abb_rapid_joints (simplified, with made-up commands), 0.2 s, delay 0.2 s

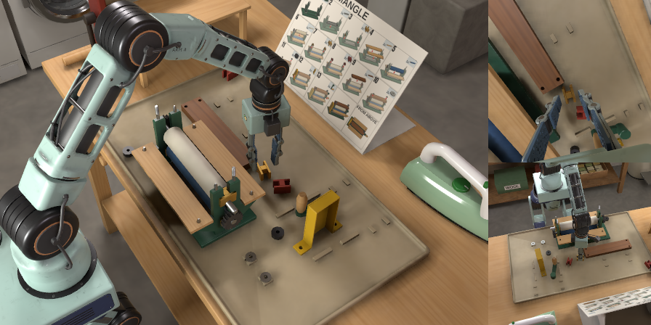R joints -9 37 -5 94 3 49 -71, 558 51 66, 0 0 -100, 96 -27 0, 42. Torso joints 369. Base. Camera -9 -695 1112, 37 55 -75, 83 -56 0
MoveAbsJ [-9.2,37.3,-4.8,93.9,3.4,49.0,-71.4], v10, fine, tool0;
g_MoveTo 42.4;
Set_torso [369.0];
Set_base [0.0,0.0,0.0];

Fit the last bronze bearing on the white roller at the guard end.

MoveAbsJ [-9.0,38.6,-4.5,94.9,3.5,46.4,-71.5], v30, fine, tool0;
Set_base [-0.1,0.1,0.0];
